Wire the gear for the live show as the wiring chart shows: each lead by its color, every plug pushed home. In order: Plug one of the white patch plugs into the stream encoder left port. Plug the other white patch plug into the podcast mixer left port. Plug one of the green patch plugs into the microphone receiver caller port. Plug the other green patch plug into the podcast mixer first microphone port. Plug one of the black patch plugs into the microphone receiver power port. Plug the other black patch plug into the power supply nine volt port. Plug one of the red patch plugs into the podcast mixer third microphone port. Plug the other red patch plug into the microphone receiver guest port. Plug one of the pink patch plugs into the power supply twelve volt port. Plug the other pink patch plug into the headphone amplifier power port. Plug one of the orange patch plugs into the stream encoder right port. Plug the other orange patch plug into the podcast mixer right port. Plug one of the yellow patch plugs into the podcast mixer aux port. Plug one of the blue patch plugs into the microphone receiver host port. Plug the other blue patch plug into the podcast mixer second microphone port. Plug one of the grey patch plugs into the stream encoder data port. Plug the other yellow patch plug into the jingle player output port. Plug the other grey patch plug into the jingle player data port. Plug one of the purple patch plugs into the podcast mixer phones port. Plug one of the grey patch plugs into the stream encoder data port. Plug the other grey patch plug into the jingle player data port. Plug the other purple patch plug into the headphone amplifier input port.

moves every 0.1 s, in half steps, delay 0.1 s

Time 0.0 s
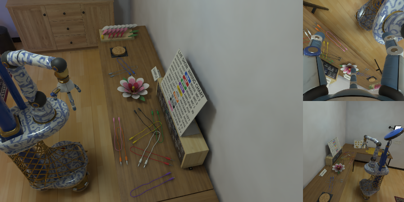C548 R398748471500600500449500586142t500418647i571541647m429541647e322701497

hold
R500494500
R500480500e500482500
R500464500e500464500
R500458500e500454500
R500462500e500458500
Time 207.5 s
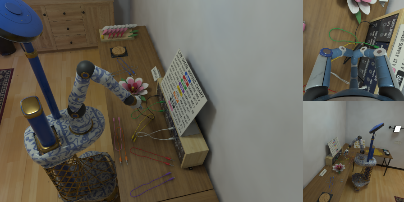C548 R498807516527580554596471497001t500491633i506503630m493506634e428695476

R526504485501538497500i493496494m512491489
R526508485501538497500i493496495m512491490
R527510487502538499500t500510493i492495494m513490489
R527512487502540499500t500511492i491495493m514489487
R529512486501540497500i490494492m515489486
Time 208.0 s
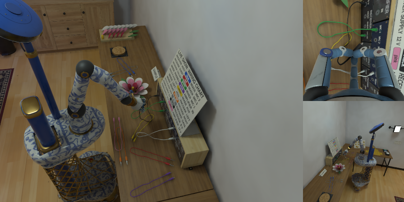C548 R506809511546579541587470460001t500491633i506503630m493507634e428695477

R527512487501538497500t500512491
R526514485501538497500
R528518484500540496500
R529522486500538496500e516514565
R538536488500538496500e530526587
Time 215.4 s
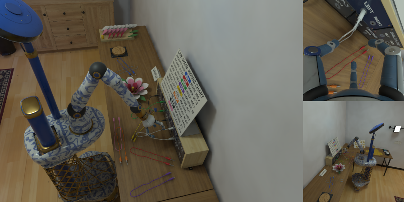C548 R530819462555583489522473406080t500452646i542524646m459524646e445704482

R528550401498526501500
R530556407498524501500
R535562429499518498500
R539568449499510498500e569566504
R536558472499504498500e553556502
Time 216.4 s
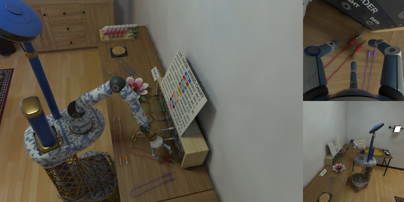C548 R542840439552583479504472404080t500452646i542524646m459524646e468723479

R511500500504498498500
R523500497507496497500
R537500495515492494500
R548500495519490494500
R549504492519490494500e491518371
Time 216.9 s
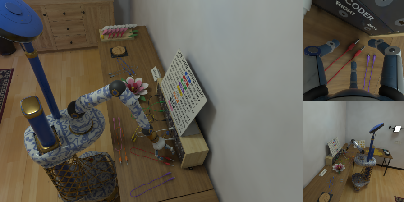C548 R549841439555583488508481402080t500452646i542524646m459524646e468724465

R546506491518492492500e489530375
R531514496513494495500e497530425
R514518496e509522481
R503514501e511510506
R500504500501500497500e505502507
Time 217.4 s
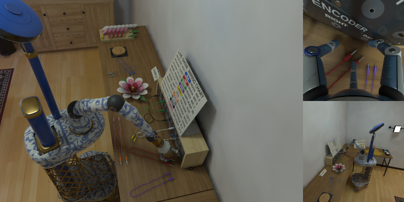C548 R556844438558581498512489401080t500452646i542524646m459524646e469730450

Re502500504
hold
hold
R500500500
R500504500
R500510500
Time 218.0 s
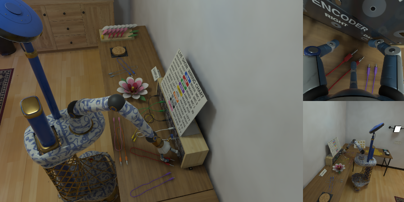C548 R556844438559581498511489401080t500452646i542524646m459524646e469730451

R500512500
R501512502
R500510500
R500510500
R500512500
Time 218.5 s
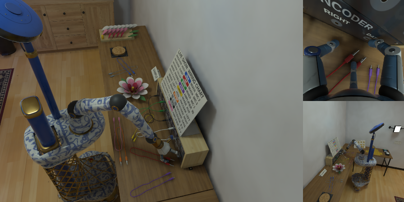C548 R556848438559581498512489401080t500452646i542524646m459524646e471732453

R500512500
R500498500
Rm497499501
Rm497499501
Rm499500500
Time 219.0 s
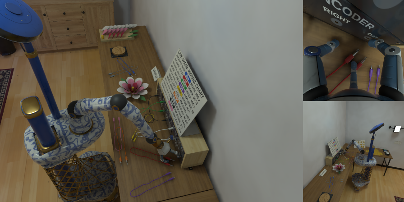C548 R556848438559581498511489401080t500452646i542524646m459524647e471732453

hold
hold
hold
R495500487
R491500473m498500500
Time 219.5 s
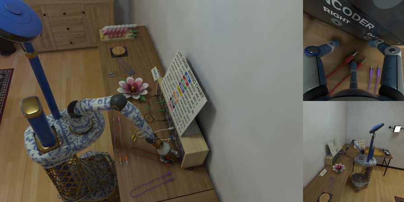C548 R556848437559581498511489401080t500452646i542524646m459524646e471732453

R488500466
R488500466501498502500
R489500470
R492500471
R495500483
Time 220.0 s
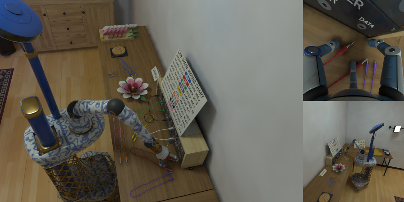C548 R553848429558581499512490401080t500452646i542524646m459523646e468733444

Rm498501501
hold
hold
R498496510496502500500t500505499i495497499m505498498
R493492518490502502500t500510493i490494492m510495491
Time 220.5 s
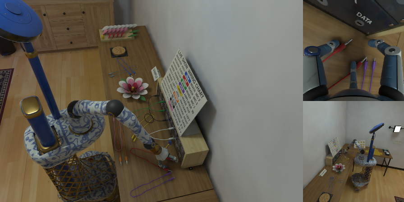C548 R552848429558581498512489401078t500453646i541524646m459523647e468732445

R493488525486502504500t500512490i490494490m510494489
R491486521486504504500t500512488i490494488m510494488
R493494518489504505500t500510492i490494492m509494493
R494500518489504505500t500507496i490494496m510494497
R493504514488504503500i492495499m505497499
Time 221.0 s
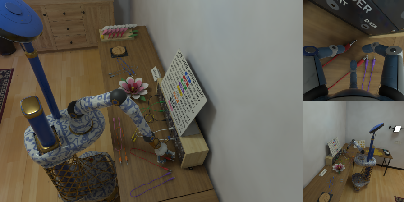C548 R550846434555583487510479403040t500471632i524514633m476513633e471729462

R495504515490502502500t500503500i496497500m505498500
R496506512493502503500t500504500i498499500
R497510508494502502500t500500501m501500500
R496512506t500500499i495497498m505497498
R498514505496500502500t500502500i499500500m501499500
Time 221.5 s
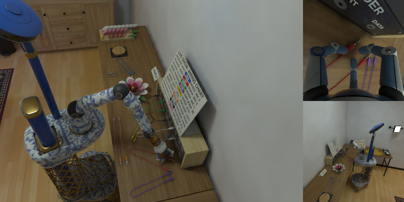C548 R549848436553582481509473404028t500474632i518510632m482511632e473731473

R500514500t500504498i497498498m503498498
R501514502t500508497i493496496m507496496
R500514500t500502501i502501501m498501501
R500512500
R500508500t500498502
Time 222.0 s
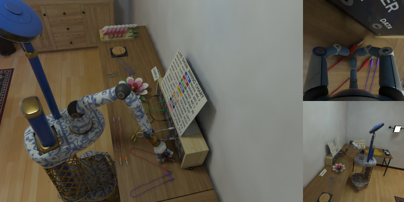C548 R549852436553583481509472405024t500479632i517510632m483510632e475734476

Rm498501501
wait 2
R500502500
R500506500
R500508500
R500508500
